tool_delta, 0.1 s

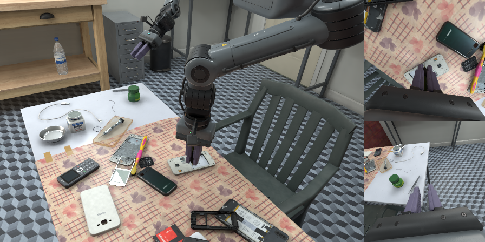R -177 459 1180, -58 57 -58, -71 0 71, 22. L 60 529 595, 0 100 1, -94 0 35, 10. Base. Camera 579, 3 56 83, 100 -5 0

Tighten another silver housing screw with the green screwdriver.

R500500500500500500500 L499499503500500559490 B500500500
